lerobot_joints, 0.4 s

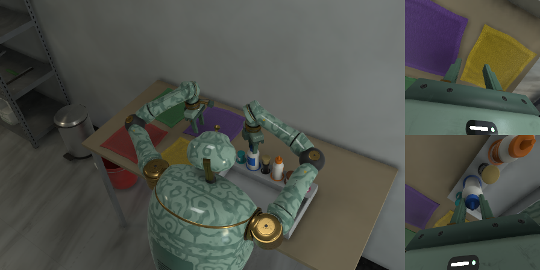R joints 124 9 -78 90 -123 130 -105, 497 15 164, 1 0 -100, -60 -80 -1, 29. L joints 111 63 -66 108 157 -138 19, 506 309 146, 1 -13 -99, -99 -13 0, 50. Torso joints 139. Base. Camera -519 -545 1379, 56 45 -70, 57 -82 -8
{"right_j1.pos": 123.6, "right_j2.pos": 8.5, "right_j3.pos": -77.9, "right_j4.pos": 90.0, "right_j5.pos": -123.3, "right_j6.pos": 130.3, "right_j7.pos": -105.4, "right_grip.pos": 27, "left_j1.pos": 111.5, "left_j2.pos": 63.1, "left_j3.pos": -66.2, "left_j4.pos": 108.0, "left_j5.pos": 156.6, "left_j6.pos": -138.0, "left_j7.pos": 18.8, "left_grip.pos": 46, "t1.pos": 139.5, "forward.pos": 0.0, "left.pos": 0.0, "turn_left.pos": 0.0}

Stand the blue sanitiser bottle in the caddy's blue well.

{"right_j1.pos": 123.4, "right_j2.pos": 8.5, "right_j3.pos": -78.0, "right_j4.pos": 90.2, "right_j5.pos": -123.4, "right_j6.pos": 130.1, "right_j7.pos": -105.2, "right_grip.pos": 22, "left_j1.pos": 111.5, "left_j2.pos": 63.1, "left_j3.pos": -66.2, "left_j4.pos": 108.0, "left_j5.pos": 156.6, "left_j6.pos": -138.0, "left_j7.pos": 18.8, "left_grip.pos": 46, "t1.pos": 139.6, "forward.pos": 0.0, "left.pos": 0.0, "turn_left.pos": 0.0}
